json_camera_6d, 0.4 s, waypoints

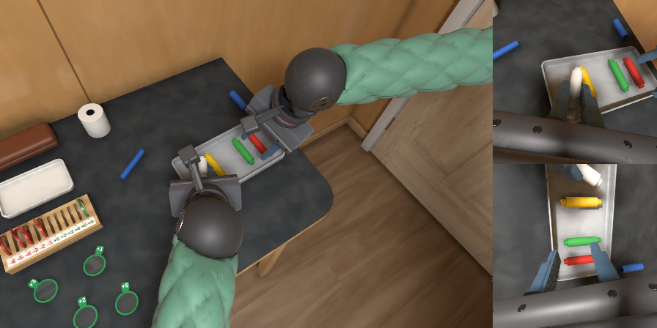R 21 -39 634, -37 39 84, -68 -73 3, 45. L -82 19 614, -16 -33 93, 99 -9 14, 16. Camera 1419, 8 -51 -86
{"right": {"position": [0.021, -0.039, 0.634], "rotation": [-0.628, 0.564, -0.537, -0.684, -0.729, 0.034], "gripper": 0.045}, "left": {"position": [-0.082, 0.019, 0.614], "rotation": [-0.036, -0.938, -0.344, 0.986, -0.089, 0.138], "gripper": 0.016}}

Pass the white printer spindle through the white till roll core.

{"right": {"position": [0.045, -0.054, 0.644], "rotation": [-0.583, 0.575, -0.573, -0.727, -0.684, 0.053], "gripper": 0.045}, "left": {"position": [-0.086, 0.016, 0.626], "rotation": [-0.282, -0.870, -0.405, 0.847, -0.424, 0.321], "gripper": 0.000}}
